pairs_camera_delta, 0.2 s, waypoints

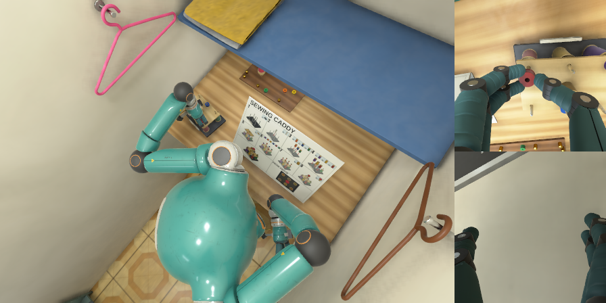R 211 430 856, 6 96 -29, 47 23 85, 126, tips 0 -75 146, 12 74 147, -12 74 147. L -122 -145 1064, 16 30 94, -56 -76 34, 9, tips 0 12 145, 12 -14 146, -12 -14 146. Base. Camera 1073, -13 -29 -95

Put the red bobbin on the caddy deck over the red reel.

R: position x=+0 y=+0 z=+0 | L: position x=+0 y=+1 z=+5 grip=-9 thumb thumb_x=+0 thumb_y=-8 thumb_z=-3 index index_x=+0 index_y=+7 index_z=-2 middle middle_x=+0 middle_y=+7 middle_z=-2 | base forward=+0 left=+0 turn_left=+0.0
